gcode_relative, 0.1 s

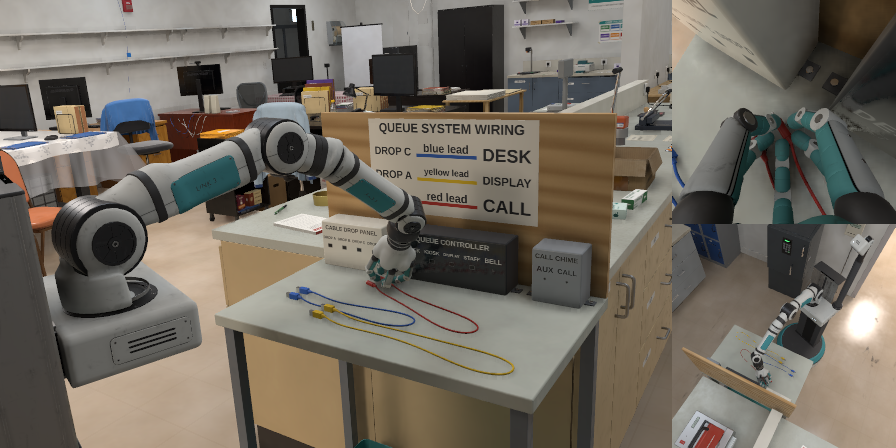R 784 221 878, 15 59 -80, -1 -81 -59, 19, tips 0 -20 147, 20 -7 146, 11 13 145, -11 11 143, -20 -7 146. Base. Camera -148 -998 1467, 52 81 -28, 82 -56 -7

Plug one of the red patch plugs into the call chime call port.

G91 G1 X0.1 Y-0.1 Z-0.7 A0.0 B0.0 C0.0 S12.0
M100 (middle) 1.6 2.2 0.1
M100 (ring) -1.6 2.4 0.0
